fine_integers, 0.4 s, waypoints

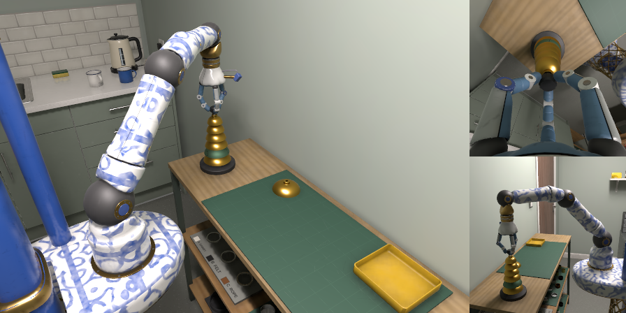R 529 287 245, 0 0 -100, -98 -21 0, 24, tips 0 -20 146, 18 9 147, -17 11 147. Base. Camera -52 -680 706, 49 71 -51, 81 -58 -3
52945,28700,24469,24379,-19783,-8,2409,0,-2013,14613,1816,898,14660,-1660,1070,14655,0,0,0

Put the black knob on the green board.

52958,28752,25073,24832,-19206,1,956,0,-717,14019,137,-11,13759,-48,82,13765,13,12,-1
